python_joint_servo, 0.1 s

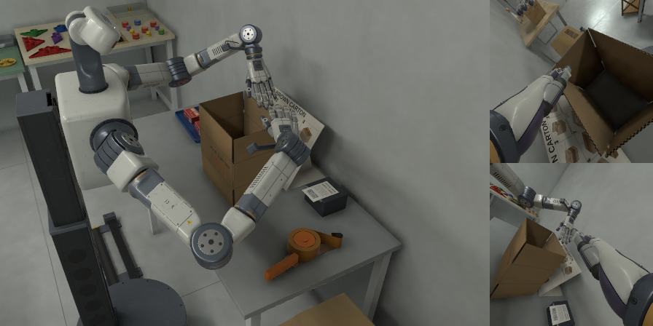R joints 47 57 -30 102 120 -59 -46, 535 -186 391, 18 55 -82, 26 78 57, 28, tips 56 104 74, 26 141 100, 5 153 102, -17 145 97, -40 123 85. L joints 73 26 -41 68 85 -105 -56, 614 176 350, 1 12 -99, 5 99 12, 30, tips 55 -104 74, 27 -143 97, 4 -154 102, -18 -145 97, -39 -122 86. Torso joints 743. Base. Camera 16 -1219 1154, 30 75 -59, 93 -37 0
right.servo_j([0.819, 1.001, -0.532, 1.789, 2.094, -1.030, -0.798])
right.gripper.move(0.028)
right.move_thumb(0.056, 0.104, 0.074)
right.move_index(0.026, 0.141, 0.100)
right.move_middle(0.005, 0.153, 0.102)
right.move_ring(-0.017, 0.145, 0.097)
right.move_little(-0.040, 0.123, 0.085)
left.servo_j([1.270, 0.460, -0.708, 1.194, 1.480, -1.835, -0.979])
left.gripper.move(0.030)
left.move_thumb(0.055, -0.104, 0.074)
left.move_index(0.027, -0.143, 0.097)
left.move_middle(0.004, -0.154, 0.102)
left.move_ring(-0.018, -0.145, 0.097)
left.move_little(-0.039, -0.122, 0.086)
torso.move(0.743)
base.move(0.000, 0.000, 0.000)

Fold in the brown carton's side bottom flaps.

right.servo_j([0.818, 1.001, -0.532, 1.790, 2.094, -1.028, -0.797])
right.move_index(0.026, 0.144, 0.096)
right.move_middle(0.005, 0.153, 0.103)
right.move_little(-0.040, 0.122, 0.086)
left.servo_j([1.270, 0.459, -0.707, 1.193, 1.481, -1.835, -0.979])
left.move_index(0.027, -0.143, 0.098)
left.move_middle(0.004, -0.153, 0.103)
left.move_ring(-0.018, -0.144, 0.098)
left.move_little(-0.040, -0.123, 0.085)
base.move(0.002, -0.010, 0.108)
